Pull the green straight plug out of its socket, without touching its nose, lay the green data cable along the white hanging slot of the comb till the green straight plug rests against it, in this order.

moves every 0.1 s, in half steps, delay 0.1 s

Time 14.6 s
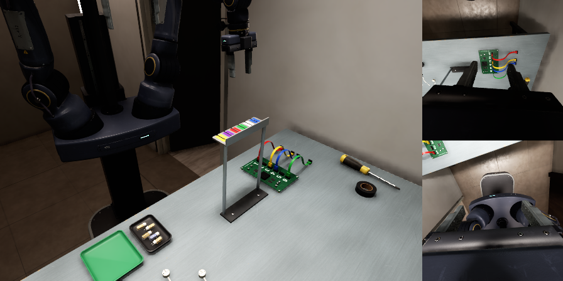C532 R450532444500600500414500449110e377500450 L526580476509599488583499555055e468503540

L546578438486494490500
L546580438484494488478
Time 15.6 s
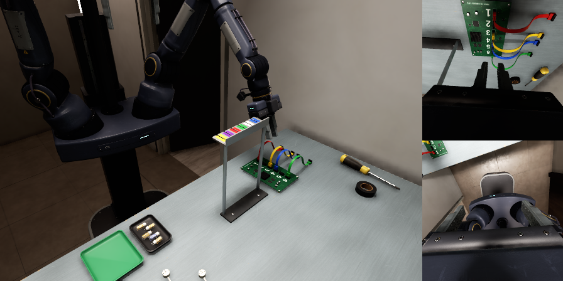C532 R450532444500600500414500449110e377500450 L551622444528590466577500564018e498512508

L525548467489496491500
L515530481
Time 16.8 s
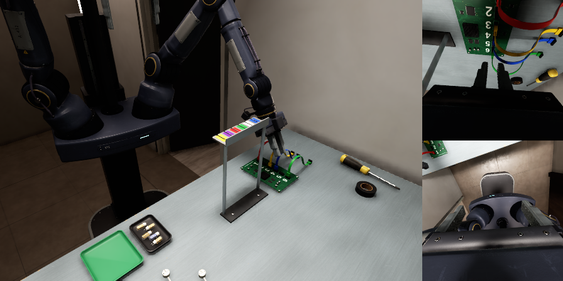C532 R450532444500600500414500449110e377500450 L557632438534586462575500566018e505519497

hold
L499502498
L503508495
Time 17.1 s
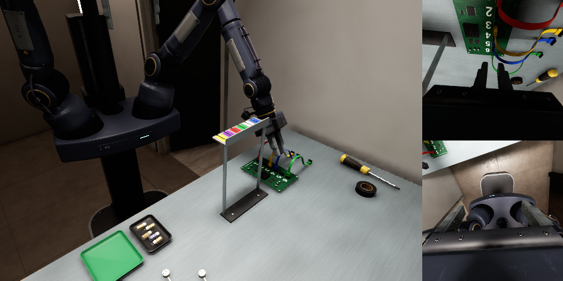C532 R450532444500600500414500449110e377500450 L557632438534586462575500566018e505519497

L506520492
L510530486
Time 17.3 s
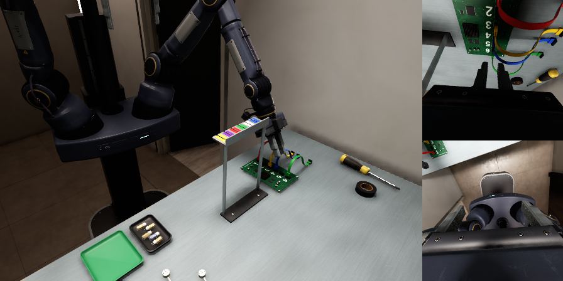C532 R450532444500600500414500449110e377500450 L557633437534586462575500566018e506521495

L515538481
L517540480
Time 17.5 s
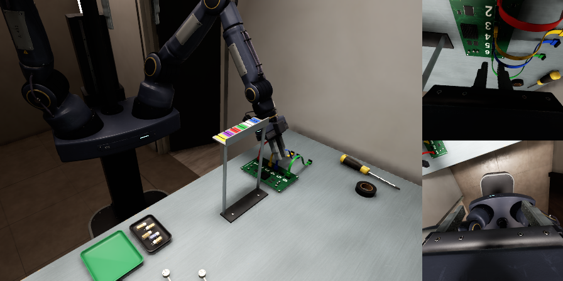C532 R450532444500600500414500449110e377500450 L559637435534586462575500566018e509524492

L515538481
L514534483
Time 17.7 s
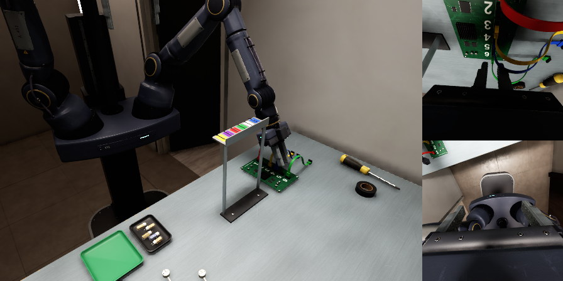C532 R450532444500600500414500449110e377500450 L560640434534586462575500566018e510526491

L509522489
L505512494
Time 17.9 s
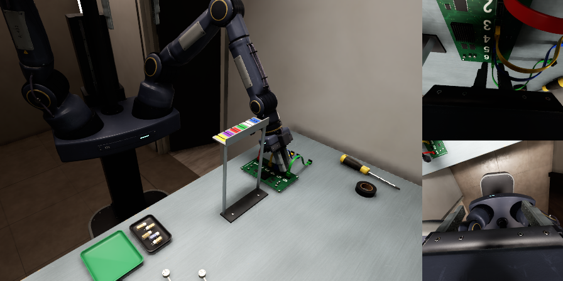C532 R450532444500600500414500449110e377500450 L562644432534586462575500566018e512530488

L501504497
hold
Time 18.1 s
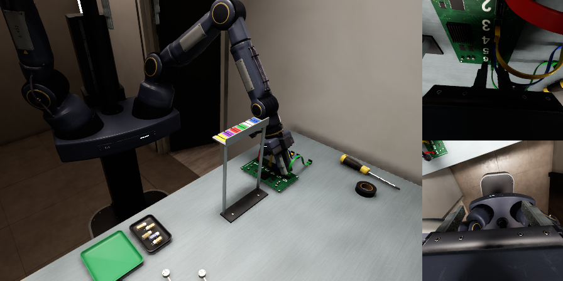C532 R450532444500600500414500449110e377500450 L563646431534586462575500566018e513531487

hold
L496498501500500500482
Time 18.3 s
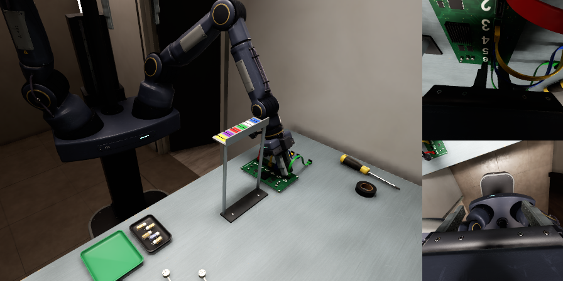C532 R450532444500600500414500449110e377500450 L563646431534586462575500566018e513532487

hold
hold
hold
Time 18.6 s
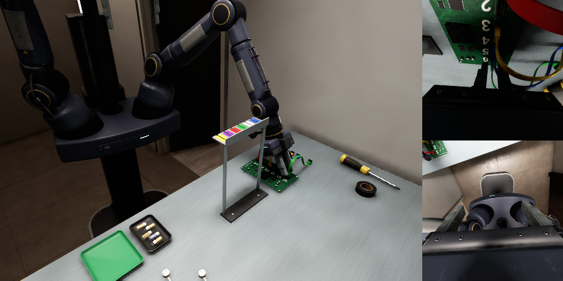C532 R450532444500600500414500449110e377500450 L563646431534586462575500566005e513532487

hold
hold
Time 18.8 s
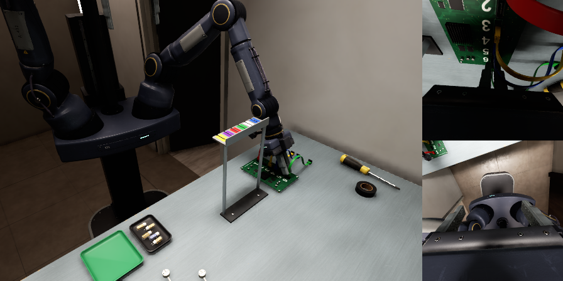C532 R450532444500600500414500449110e377500450 L563646431534586462575500566005e513532487

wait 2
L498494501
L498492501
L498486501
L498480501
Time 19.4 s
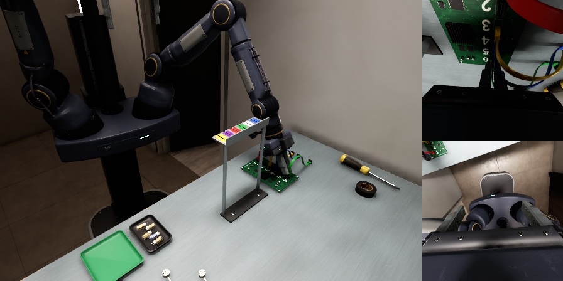C532 R450532444500600500414500449110e377500450 L563646431534586462575500566005e513532487

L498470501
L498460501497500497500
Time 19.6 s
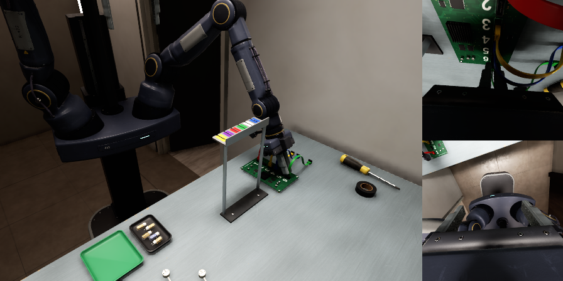C532 R450532444500600500414500449110e377500450 L563646431533586462575500566005e513531488

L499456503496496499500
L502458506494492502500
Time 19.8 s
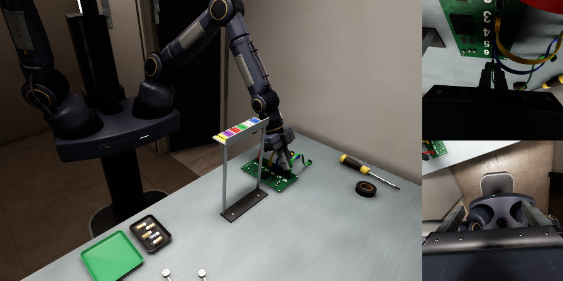C532 R450532444500600500414500449110e376500450 L563641431534585461575500566006e512529489

L507450508489484504500
L510446512483478505500
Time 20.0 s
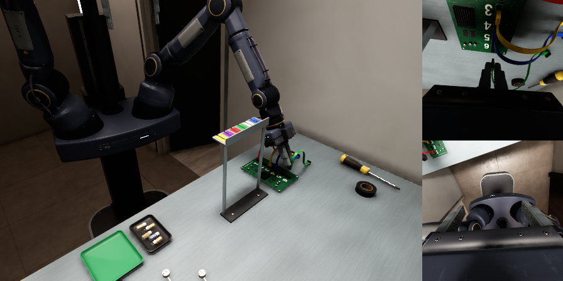C532 R450532444500600500414500449110e377500450 L564636431535585460572503569005e511526491

L512444513481476506500
L512446511481476506500
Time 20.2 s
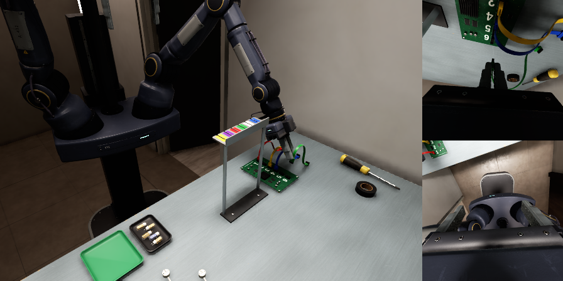C532 R450532444500600500414500449110e377500450 L566629433537582457564511576005e509522497

L507460508485480507500
L502474506491488505500
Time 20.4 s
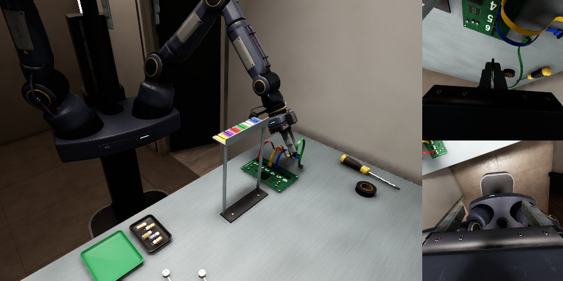C532 R450532444500600500414500449110e377500450 L566625434539581455559516579005e508521499

L499486504496494501500
hold
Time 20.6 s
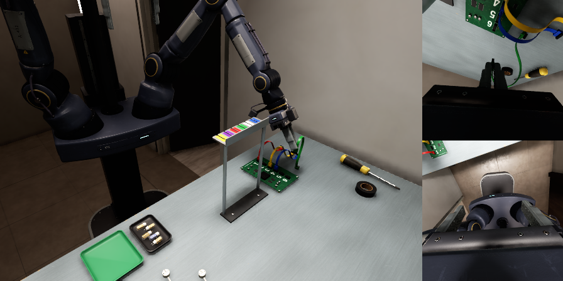C532 R450532444500600500414500449110e377500450 L567623434539580455556519581005e507520501

hold
hold
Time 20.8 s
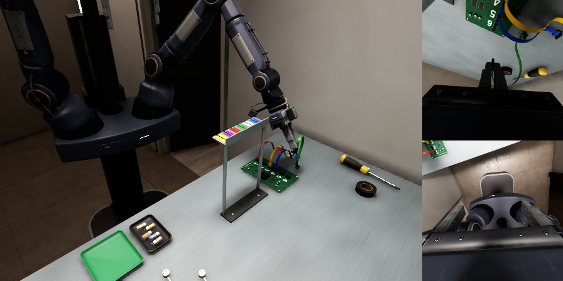C532 R450532444500600500414500449110e377500450 L567623434539580455555519581005e507520501

hold
hold
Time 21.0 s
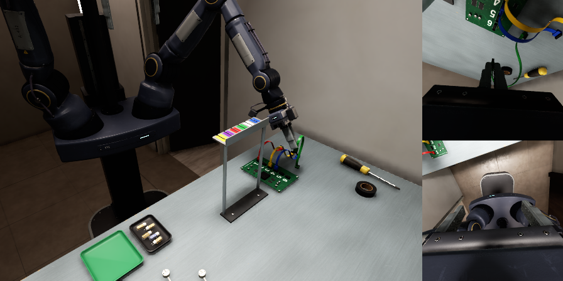C532 R450532444500600500414500449110e377500450 L567623434539580455555519581005e507520501

hold
L498492501498498501500
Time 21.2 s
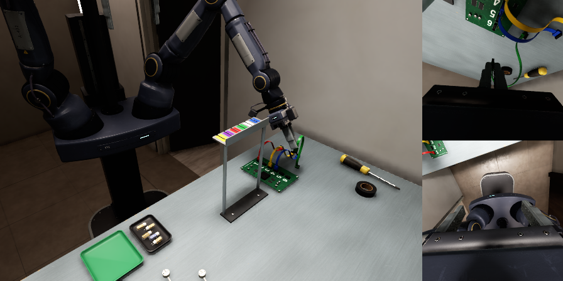C532 R450532444500600500414500449110e377500450 L567623434539580455555519581005e507520501

L501484502494494502500
L502472506489486504500
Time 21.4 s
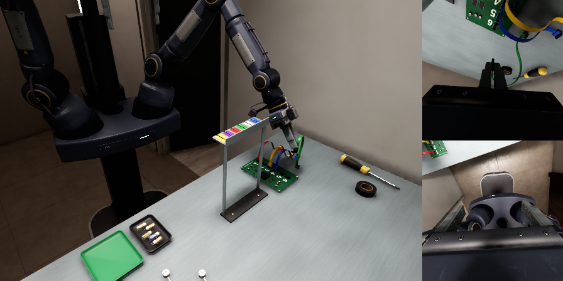C532 R450532444500600500414500449110e377500450 L567622434540580454554520582005e507519501

L502462508483480505500
L500452508480476508500
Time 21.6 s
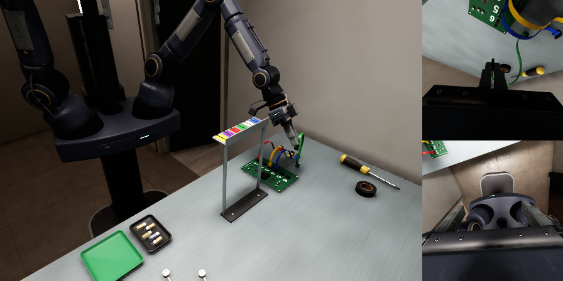C532 R450532444500600500414500449110e377500450 L567619435541578453549524584005e506518503

L500448508476474510500
L498448507476474510500
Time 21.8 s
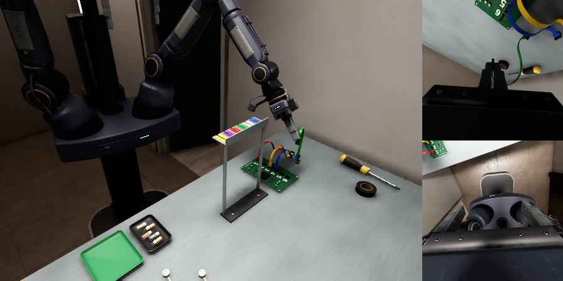C532 R450532444500600500414500449110e377500450 L568614436543576451541533585005e504516505

L496448508474474510500
L492448507474474512500
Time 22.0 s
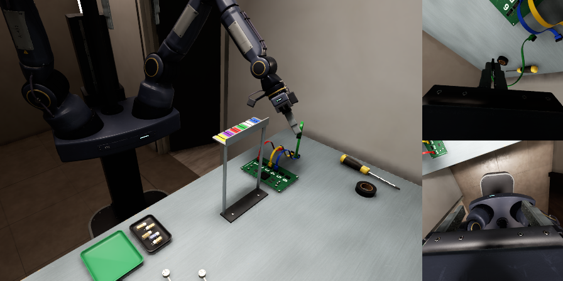C532 R450532444500600500414500449110e377500450 L568609436545573448531542586005e502514508

L490448507473474513500
L487448504473474513500
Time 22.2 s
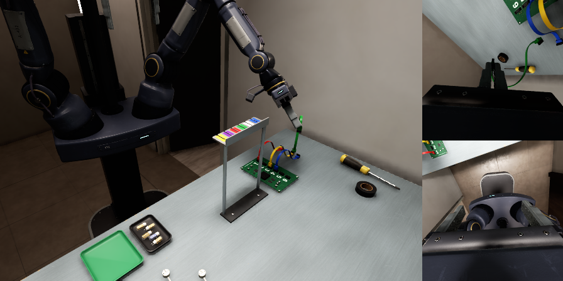C532 R450532444500600500414500449110e377500450 L567604437547570446521551583005e500513512

L487452506474476512500
L485454505473476513500
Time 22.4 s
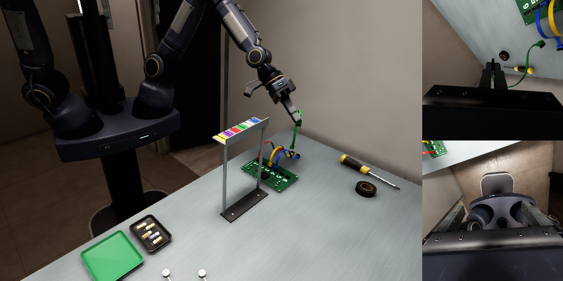C532 R450532444500600500414500449110e377500450 L566599438549567444510560579005e497511515

L485458505473476513500
L483462505473478513500
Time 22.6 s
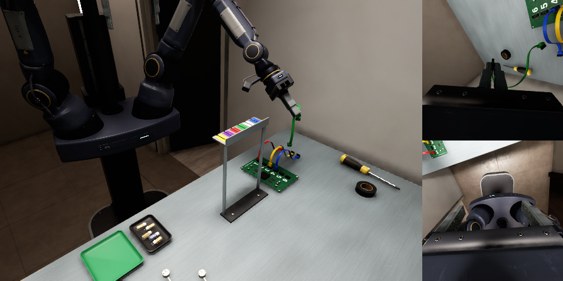C532 R450532444500600500414500449110e377500450 L564594438551563441498569572005e493509519

L482464503471478513500
L481472506471478515500
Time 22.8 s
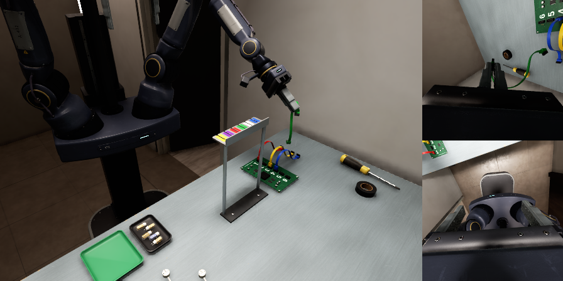C532 R450532444500600500414500449110e377500450 L563591439553560440491574566005e492508521

L478478505471480515500
L476482505471480513500
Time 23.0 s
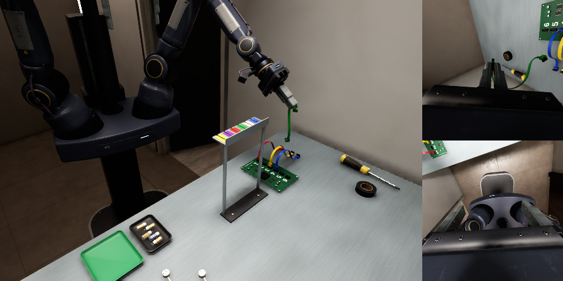C532 R450532444500600500414500449110e377500450 L561588439554556438482580557005e491508524

L475486506471480515500
L470488505469482516500
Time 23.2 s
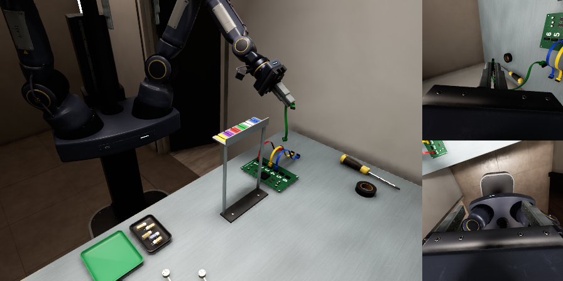C532 R450532444500600500414500449110e377500450 L559587440556552436474585546005e491508527

L466490504469482516500
L464492505469484516500
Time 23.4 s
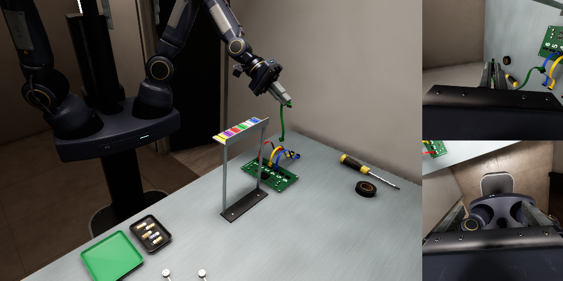C532 R450532444500600500414500449110e377500450 L556586440557549434466587535005e490508530

L459494504469484516500
L456494505467484516500
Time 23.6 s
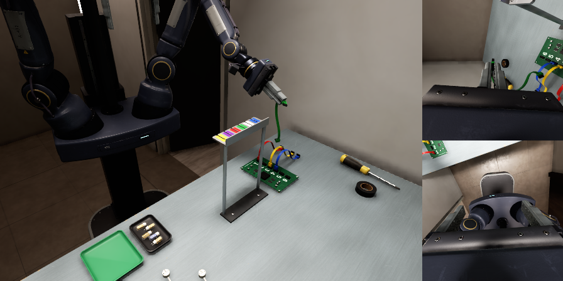C532 R450532444500600500414500449110e377500450 L552585441559544432457588519005e488508532

L454494502470486518500
L456494501470486518500
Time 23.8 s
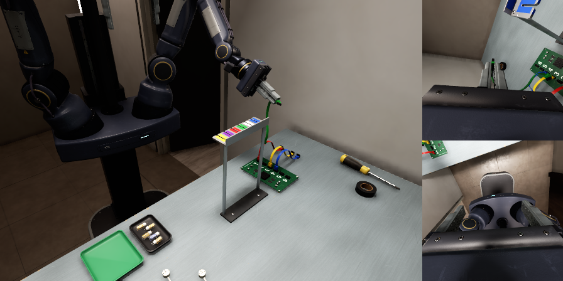C532 R450532444500600500414500449110e377500450 L548585441560540431452587510005e488507532

L456496499470486518500
L455496497467488516500
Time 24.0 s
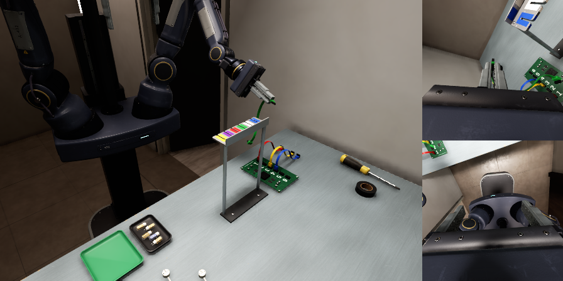C532 R450532444500600500414500449110e377500450 L544584441561537430446584497005e486507532

L456496495467488516500e509504495
L460496494468488518500e518508497
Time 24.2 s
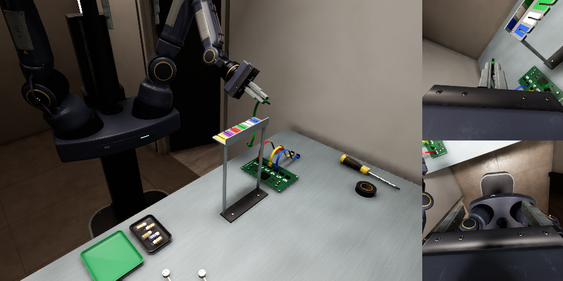C532 R450532444500600500414500449110e377500450 L538584441562531428441579482005e487507532

L461496489468490518500e529514499
L465498488468490518500
